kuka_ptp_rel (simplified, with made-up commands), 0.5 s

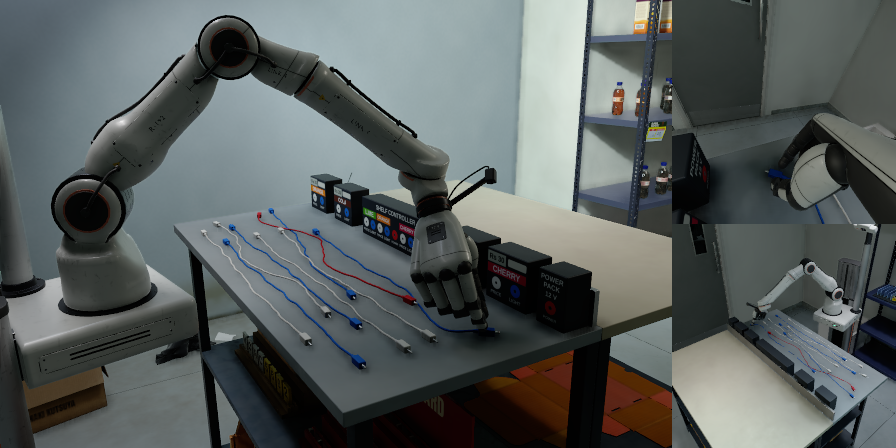R joints 28 39 90 -67 69 133, 562 -443 36, 27 -27 -92, -80 -60 -5, 6, tips 21 46 176, 22 86 178, 9 62 106, -14 57 94, -30 55 85. Torso joints 527. Base. Camera -206 -1062 492, 57 77 -28, 80 -61 -4

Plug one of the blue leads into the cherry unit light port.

PTP_REL {A1 0.25, A2 1.82, A3 -0.64, A4 -0.26, A5 -1.13, A6 1.26}
GRIP(6.2)
